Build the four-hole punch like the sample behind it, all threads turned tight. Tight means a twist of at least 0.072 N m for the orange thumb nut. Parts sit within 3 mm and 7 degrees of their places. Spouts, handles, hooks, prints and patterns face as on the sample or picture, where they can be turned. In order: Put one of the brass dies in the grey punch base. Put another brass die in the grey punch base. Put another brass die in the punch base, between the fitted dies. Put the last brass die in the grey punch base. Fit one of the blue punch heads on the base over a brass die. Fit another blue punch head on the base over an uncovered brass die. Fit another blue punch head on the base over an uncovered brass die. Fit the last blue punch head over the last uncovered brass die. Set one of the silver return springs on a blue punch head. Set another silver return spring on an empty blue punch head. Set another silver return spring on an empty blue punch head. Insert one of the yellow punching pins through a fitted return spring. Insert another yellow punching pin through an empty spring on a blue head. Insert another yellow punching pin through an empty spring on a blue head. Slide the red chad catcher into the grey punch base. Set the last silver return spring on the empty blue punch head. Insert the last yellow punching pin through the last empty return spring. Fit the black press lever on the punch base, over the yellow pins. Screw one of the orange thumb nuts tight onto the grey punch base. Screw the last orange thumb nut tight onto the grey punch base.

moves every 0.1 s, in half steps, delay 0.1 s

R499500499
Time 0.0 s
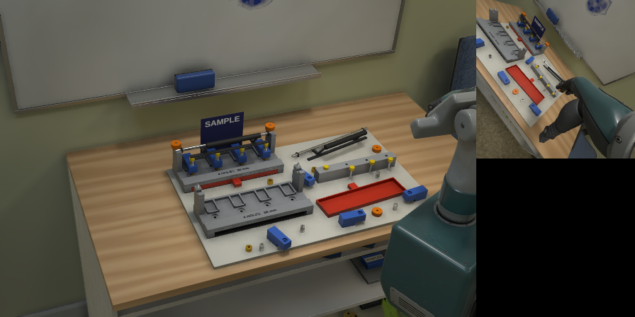C537 R638726590500600500431500572096t515488623i521606624m504606625r487607622l472604602e709735550

Rm500498500
Ri498500500m500481499r500489501l500498501
Ri496500500m500456485r500458494l502476507
Ri495500500m502445462r502437467l506446496
Rm502459456r503449447l507439468
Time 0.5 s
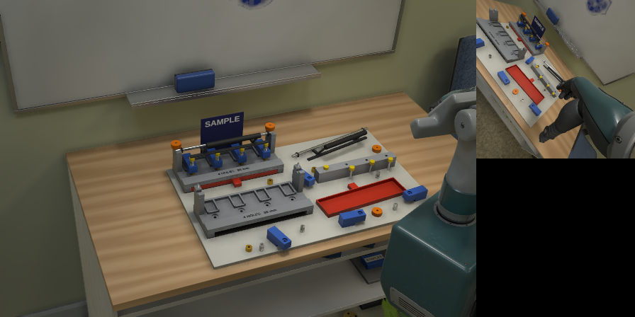C537 R638726590500600500431500572086t515488623i518605624m504573618r487577620l473589608e709735549

Ri498500500m502482469r502476456l505461455
Rr501496479l501489465
Rm500499493l500501483
Ri500499500r500501495
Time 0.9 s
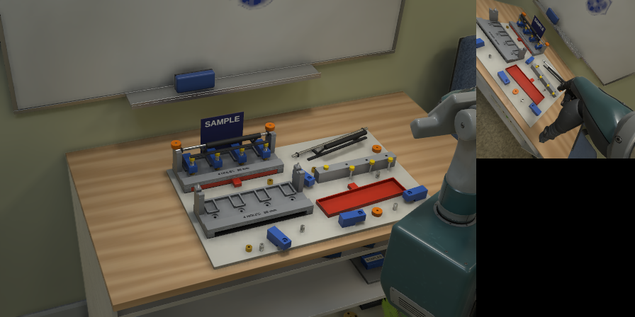C537 R638726590500600500431500572072t515488623i516605624m506544579r490539570l478539564e709735549

R490504502500498500500t500506501i500494501r500501496l501500497
R479512511500492500500t500511501i500489501
R458528524500486500500t500512501i500485501e489502517
R438544538500478500500t500513500i500486500e487500526
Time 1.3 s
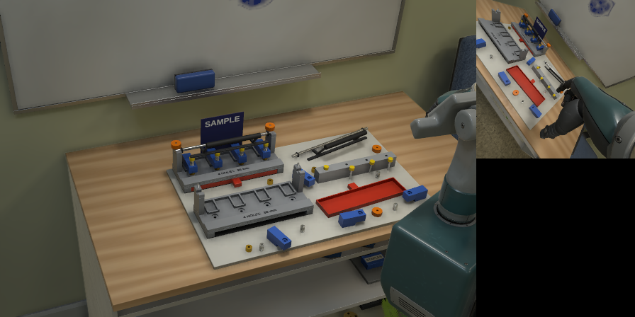C537 R635728592500600500428500570059t515496624i516596625m506543575r490540566l479539560e709734550

R421552547501474499500t500513500i500487500e482494537
R416556550501472499500t500513500i500488500e482478540
R416556550501470501500t500513500i500487500e478468542
R417558548501470501500t500511500i500488500e476466543
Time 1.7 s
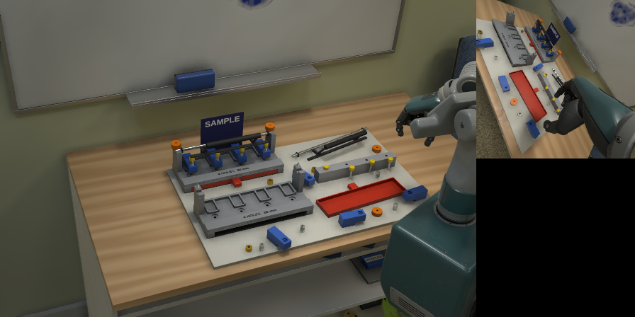C537 R619739602501600500416501554035t515511624i516579625m506543575r490540566l479539560e705731558

R416558550501470501500t500510500i500489500
R416558550501470501500t500509500i499496500
R416556550501472501500t500508500i499496500
R416556550501472501500t500501499i500496499m500500499r500500499l500500499
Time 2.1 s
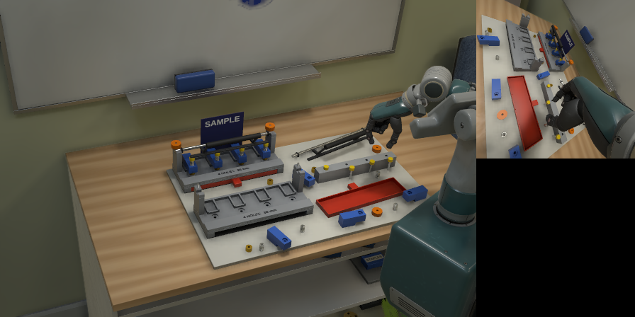C537 R601752613501600499406501535017t515524624i515568625m506543575r490540566l479539560e697721569

R416556550503470503500t500505499i501489498m500500497r500500497l500500498e423422559
R418556550502470504500t500499500i500499500m500501500r500500499l500500499e412422557
R420552551501472501500t500505499i500497499m500501500e395428555
R418556550501472501500t500500501i499504501m500500502r500500502l500500501e379450554
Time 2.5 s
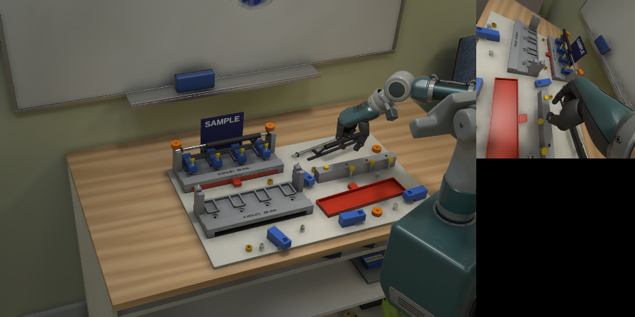C537 R584764624501600499401501514011t515527624i516563625m506544573r490540565l479539558e681704582

R420556548501472501500t500502500i500499500m500500501r500500501e379484548
R424558544501472501500t501506499i501494499m500500498r500501498l500500499e383510541
R440552532500480503500t500500501i500502500m500500501r500501500l500500501e401510528
R464538516502488504500t499498501m500500501r500500501l500500501e427496514
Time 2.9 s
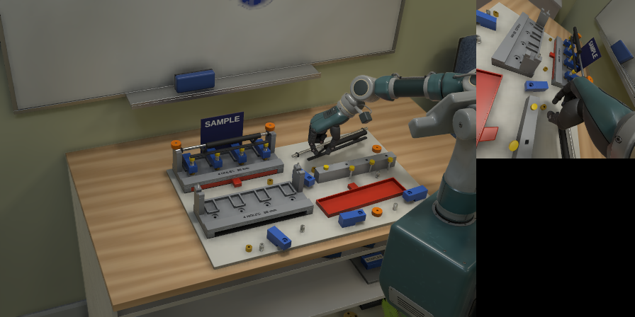C537 R567777634501600499400501494006t516531623i516560624m506544573r490540565l479539559e656699593

R486520503i499505501e459492506
R496508499t500499500
hold
hold
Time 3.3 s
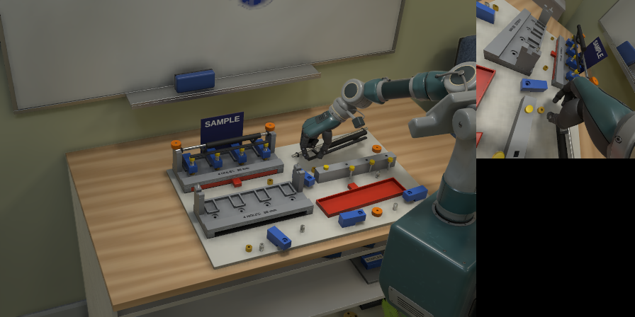C537 R564781636500600500400500490012t515528625i515565625m506544575r490540566l478539560e646697594

hold
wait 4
R501498496
R500496494
hold
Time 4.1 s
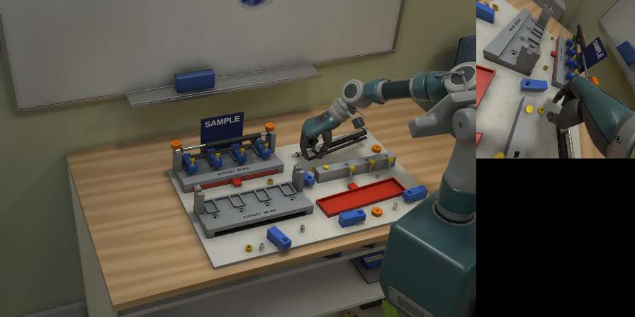C537 R564781635499600500400499491011t515528625i515565625m506544575r490540566l478539560e646697594

hold
R501500496
R505506491501500499500
R511512485
R509518484
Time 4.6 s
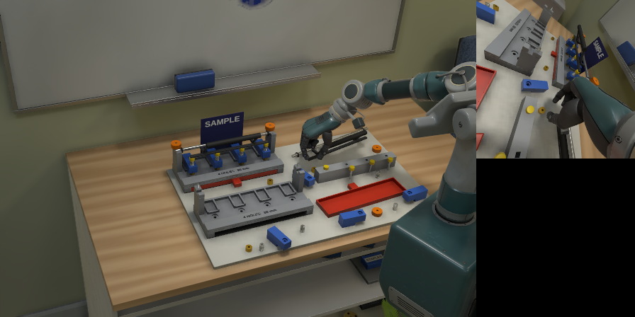C537 R565782635500600500400500491011t515528625i515565625m506544575r490540566l478539560e646697594

R508520488
R505522491499498499500e490504502
R503522494e482500502
R498518496e479498502
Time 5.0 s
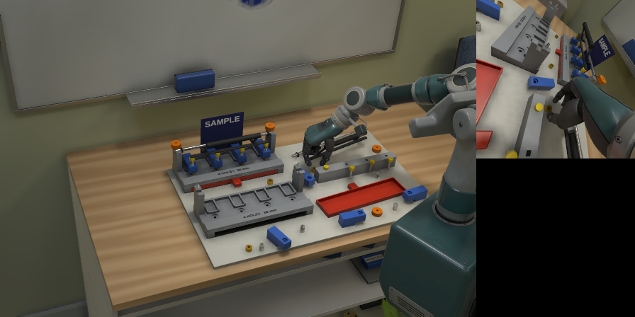C537 R567786633500600500400500490011t515528625i515565625m506544575r490540566l478539560e647698594

R500516497e483498501
hold
R500502497
hold
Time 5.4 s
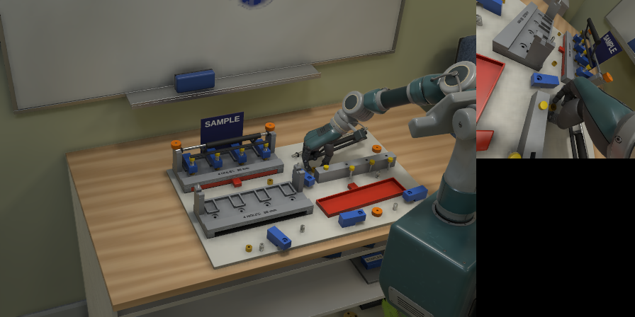C537 R567790633501600500401501490011t515528625i515565625m506544575r490540566l478539560e643697594

hold
hold
R500500497
R500502497
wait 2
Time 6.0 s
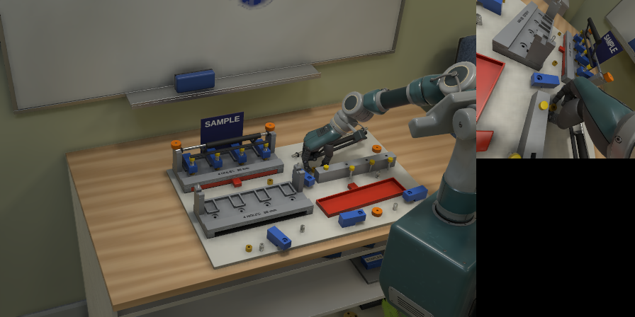C537 R566790633501600500401501490011t515528625i515565625m506544575r490540566l478539560e643697595

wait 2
R501500496501502499500
hold
R501500496
hold
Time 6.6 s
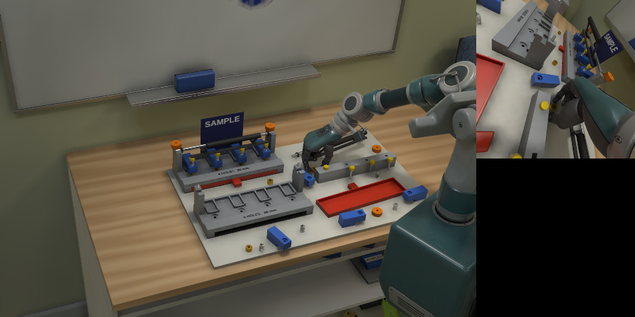C537 R567790632501600500400501491011t515528625i515566625m506544575r490540566l478539560e643697594

hold
R499496499
R499494501
R497494503
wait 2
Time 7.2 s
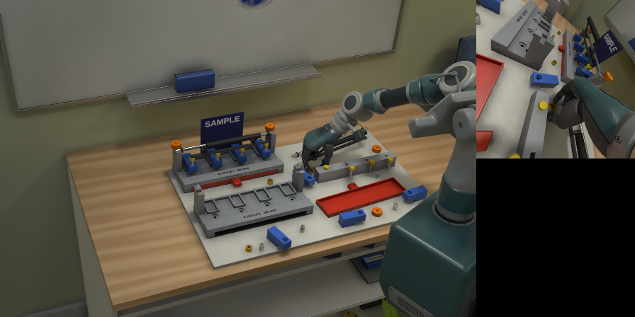C537 R566790633501600500400501491011t515528625i515565625m506544575r490540566l478539560e643697595

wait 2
Rt500504500i500498500
Rt500506500i500496500
Ri500496500
Rt500505500i500496500
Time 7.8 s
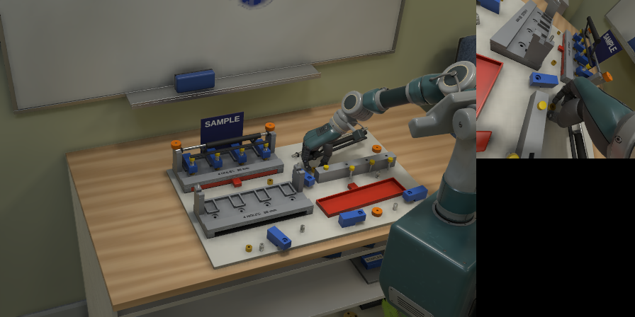C537 R566790633501600500400501491006t515532625i515563625m506544575r490540566l478539560e643697595

Rt500505500i501495500
Rt500504499i500496499m500500499r500500499l501500499
Rt500508497i501492497m500500497r500500497l501500497
Rt501508497
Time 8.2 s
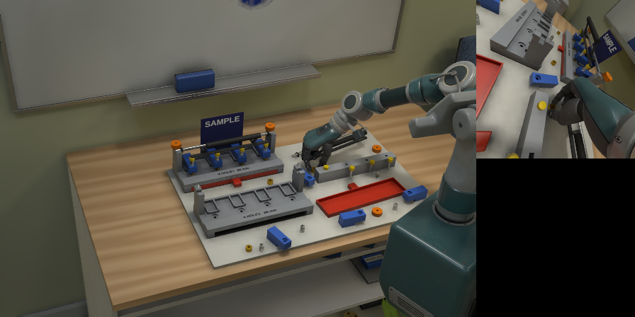C537 R566790633501600500400501491004t515534625i515561626m506544574r490540566l479539559e643697595

Rt501510497i502491498m500500497r500500497l501500497
Rm500500497r500500497l501500497
Ri501491498m500500497r500500497
Rm500500497r500500497l500500498
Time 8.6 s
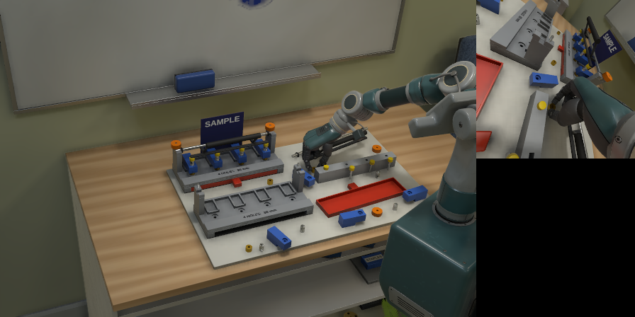C537 R566790633501600500400501491003t515535624i516561626m506544570r490540562l479539555e643697595

Rm500500497r500500497l500500498
hold
Rm500500497r500501498l500501498
R500492497
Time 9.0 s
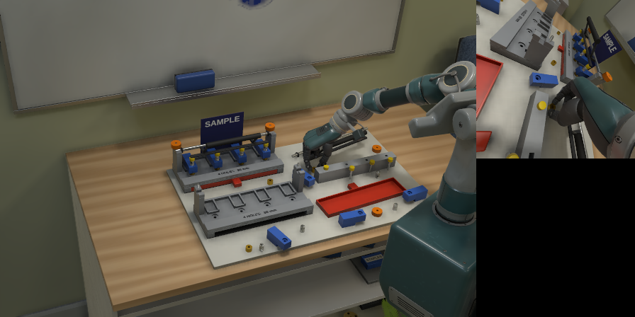C537 R566790633501600500400501491003t515535624i515561626m506544567r491540559l479539553e643697595

R500478497m500500497r499501498e511502500
R495454490501498501500e523494496
R489426476503494503500r499502499l500501499e526474489
R480410457507492501500t500503499m500501499e528462485
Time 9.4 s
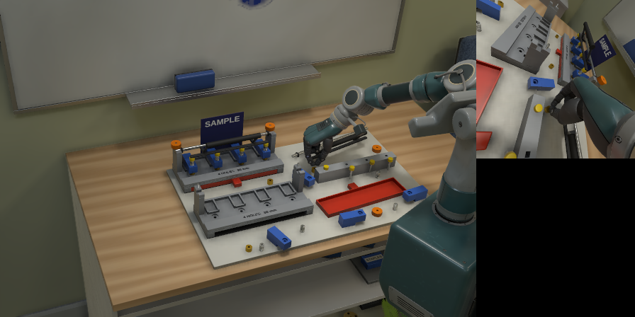C537 R566783632500600501401501490000t516542623i517554624m506544564r490541557l479540552e645696594

R472414439510488501500t499499502i500500502m500499511r500499509l500499508e523460484
R466424428511486502500m500499511
R462434421511484502500t499501501i500498501
R460438417511484502500i500497499
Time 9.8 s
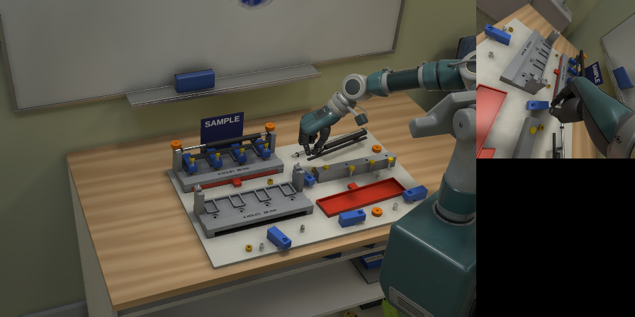C537 R560766620499600508402500481000t515540624i516555626m506543573r490540565l478539559e650686590

R465448423511486502500t501507498i501492498m500500499r500500499l501500499e499470486
R481470455t501509497i502490497m500500497r500500497l501500497e503490494
R494492486501498501500t501505498i501494498e501504501
R500500500m500500497r500500497l500500497e500506503
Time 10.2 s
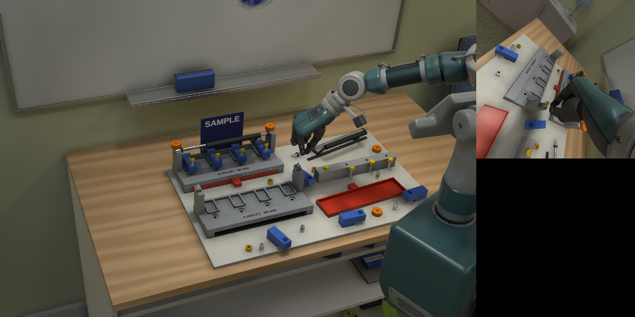C537 R554757608497599515404501473000t515542624i517552626m506543572r490540564l479539558e650678587

Rm500500497r500500497
Ri501496499m500500497r500501498l500501498
Rt500504499
R503498500
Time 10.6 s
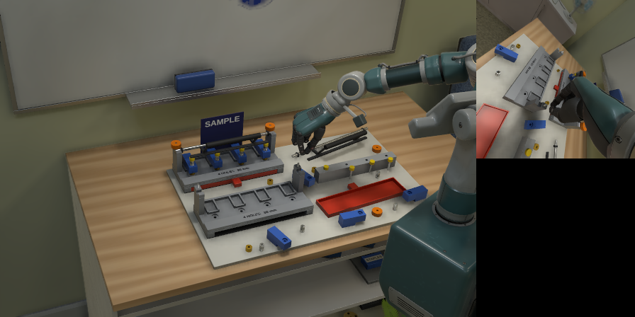C537 R554757608496599514404500473000t515541624i517553626m506544569r490540561l479540555e650678587

R509494505503502500500
R516488515503504500500
R526482524503506500500
R537476534504508501500
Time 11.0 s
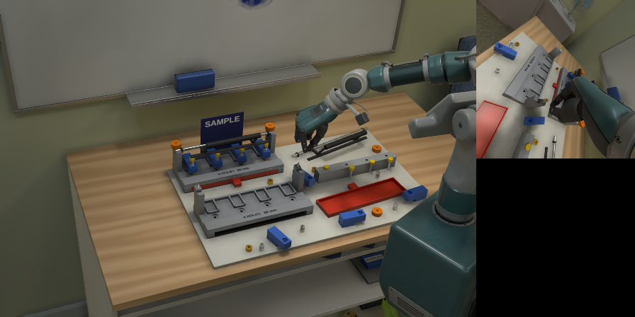C537 R556756611496599516403501475000t515541624i517552626m506543568r490541561l479540555e652678586

R548472539506510500500
R555470543507512501500e545498484
R564468549507512501500
R571466550504514501500
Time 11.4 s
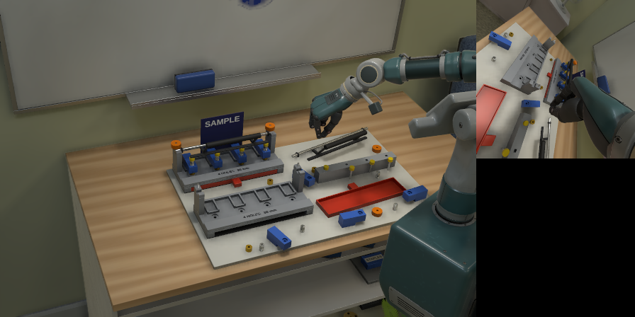C537 R567750620497598520402500483000t515541624i517552626m506543568r490541561l479540555e660678584

R580468549504516501500
R587472548504518501500e564522478
R589478542503516503500i500497498e563528476
R591484538499516504500t500504498e561538478
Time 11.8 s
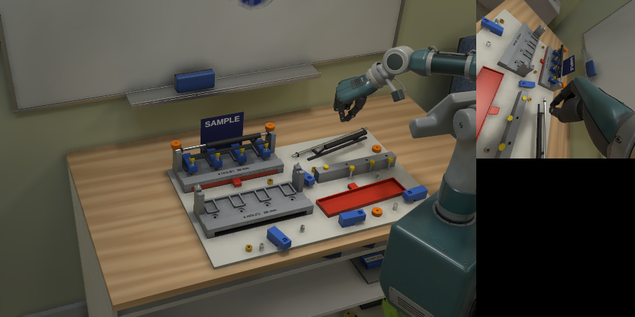C537 R584744632497597523400499494000t515541624i517552626m506543568r490541561l479540555e674682579

R589494531496516504500
R583504525496514504500i501496499
R574514517493512505500t501503499i501496499
R563522512492510506500
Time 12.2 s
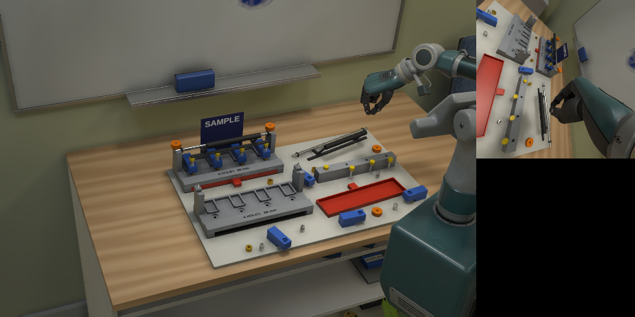C537 R603744639495598521400494505000t515542623i517553625m506543568r490541561l479540555e687692575

R548530507490508507500
R533536503489504506500t500503499e517578499
R517538499487502505500e505580507
R500540497486500506500e495582512
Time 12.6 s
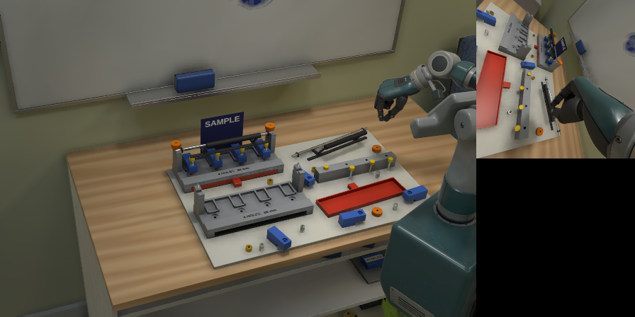C537 R612750640491599513401489510000t515541624i517553625m506543568r490541561l479540555e694708573

R483540495487496505500e482580516
R467536491489494503500e470576521
R453530489490492502500e460568526
R443524488490490502500e452556529
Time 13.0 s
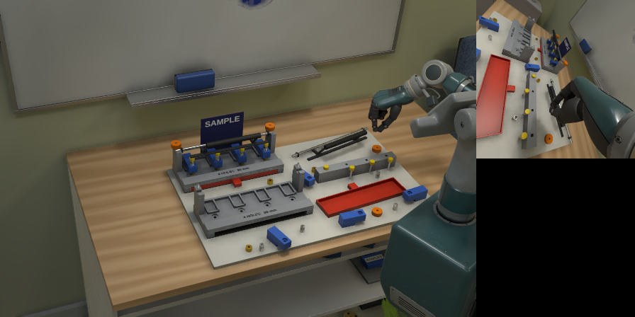C537 R607759639487599503401487509000t515541624i517553625m506543568r490541561l479540555e690724576

R433514487493486502500i500497499e442548533
R429508486496484499500e440536532
R424500484497484497500t500503499e438524532
R426492483498484496500i501497499e436516531
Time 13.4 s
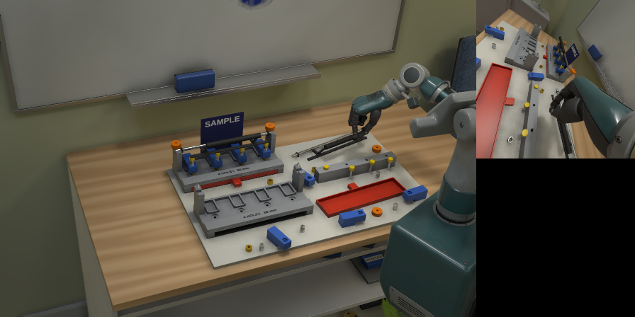C537 R593762637488599497401488499000t515541624i517553625m506543568r490541561l479540555e679734583

R427486482503484494500e435512529
R431482483503486494500e434508527
R436478481504486493500e440498523
R441476481505486494500e446492520
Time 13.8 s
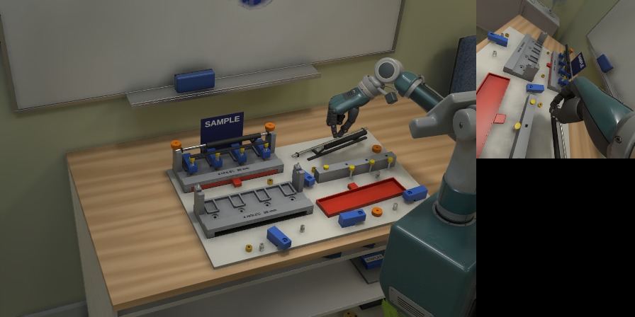C537 R578759634492600497401492488000t515541624i517553625m506543568r490541561l479540555e665737589

R448474485505488494500e452488516
R456476486505490494500
R463478487505492494500
R471482487504494496500
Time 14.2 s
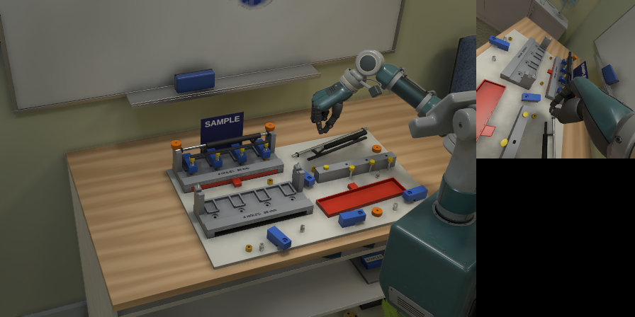C537 R567755631497600500402497479000t515541624i517553625m506543568r490541561l479540555e654734593

R478484491506496497500
R486488492504496498500
R493492493501498499500e496492502
hold
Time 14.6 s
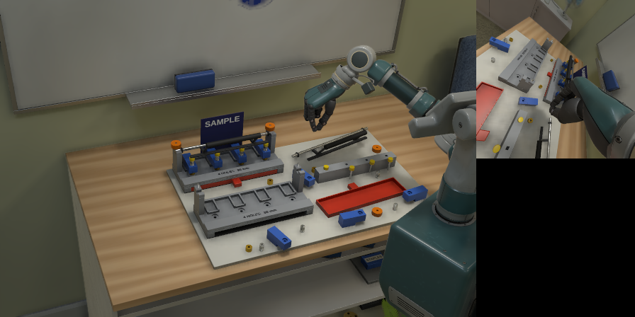C537 R563752630499600503403500476000t515541624i517553625m506543568r490541561l479540555e649733594

hold
hold
R500512500t500502499i500498499
R501528501t500497500i499503501m500500502r500500502l500500501
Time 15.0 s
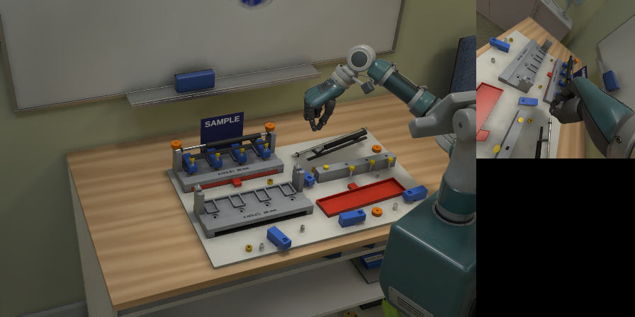C537 R563752630499600503403500476000t515541624i517553625m506543568r490541561l479540555e649732594

R504552504t500489500i498511501m500500504l501498503
R507570510499500499500t500485500i498514500m500500506l500499504
R509586511r500500502l500499503
R509592511497502500500t500494501r500500502l500500502
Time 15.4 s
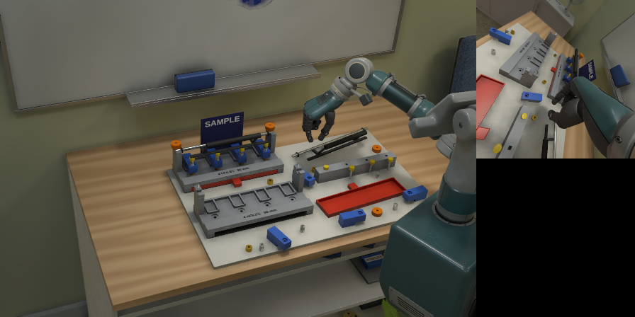C537 R564764632500600502403500476009t515530624i515564626m507543573r490541563l479539558e650736593

R507590510r500500502
R507580510r500500502
R504558504500500500500
R503534500t501501499
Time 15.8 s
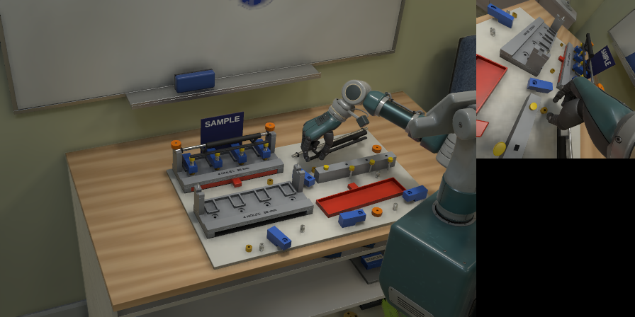C537 R566783634500600500403500477014t515526625i515567626m507543575r490541565l479539559e651743591

R501514499
R501504499t500501500
R500500497
R500500497
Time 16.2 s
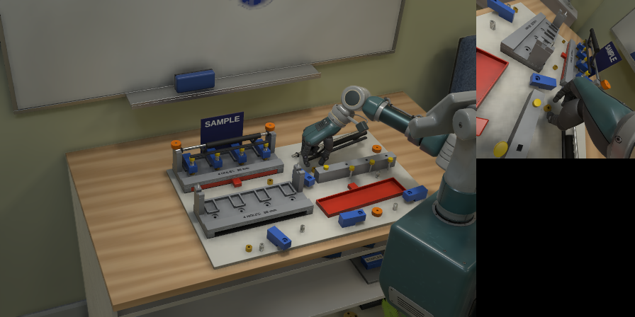C537 R566786635500600500403500477013t515527624i515567626m507543575r490541566l479539559e650745591

hold
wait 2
R500508494
R501516493
R501522493e500502500
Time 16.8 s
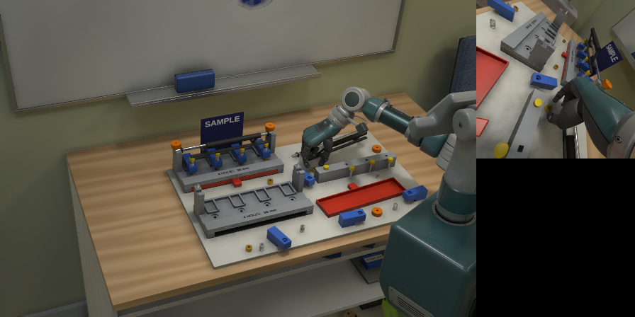C537 R566787634500600500403500477013t515528624i515567626m507543575r490541566l479539559e651745591

R501518496
R500510497500500500500
hold
hold
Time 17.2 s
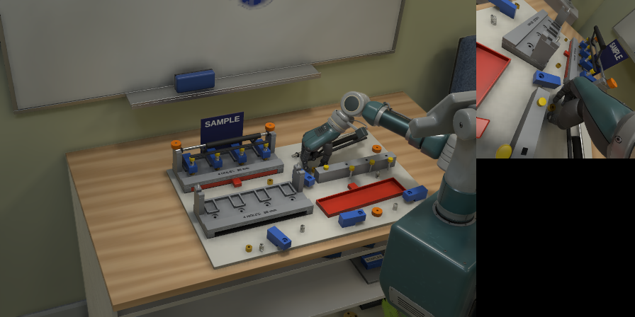C537 R566790634500600500403500477013t515528624i515567625m507543575r490541566l479539559e651745590

hold
Ri499500500
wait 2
R503500497i500499501
R503496497t501501500
R503494497i500499500
hold
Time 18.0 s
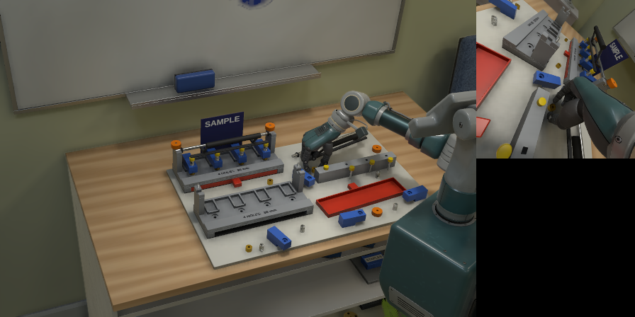C537 R566790634500600500403500477012t515528624i515567626m507543575r490541566l479539559e651745590

hold
Ri500502500
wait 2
Rt499505500i500496500
hold
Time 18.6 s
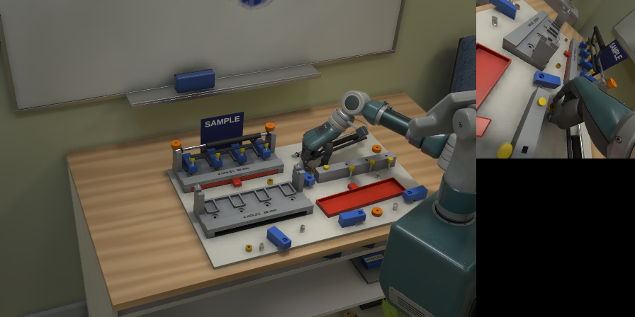C537 R566789634500600500403500477012t515528624i515567626m507543575r490541566l479539559e651745590

Ri500495500
Rt500505500i500495500
Ri500495500
Rt500501499i500498499
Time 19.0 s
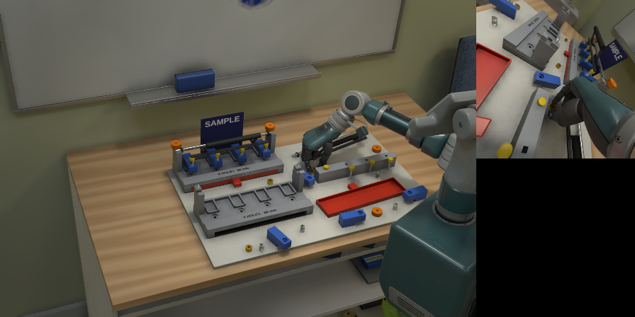C537 R566789634500600500403500477004t515533625i515562626m507543575r490541566l479539559e651745590

Rt501505498i501494498m500500498r500500499l500500499
Rt501509497i501491497m500500497r500500497l501500497
Rm500500497
Rm500500497r500500497
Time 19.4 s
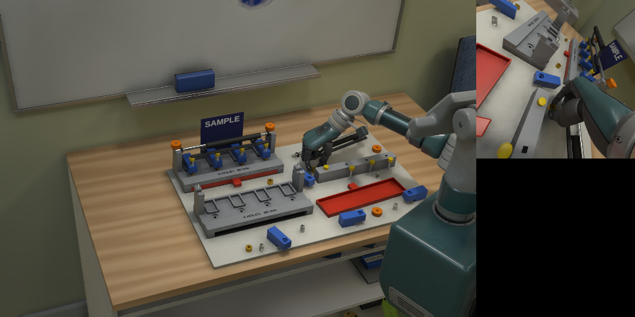C537 R566789634500600500403500477003t515534624i515560626m507544572r490541564l479539558e651745590

Ri501491498m500500497r500500497l501500498
Rm500500497l501500498
Rm500500497r500500497l500500498
R500500497t501504499i501496499m500500499r500500499
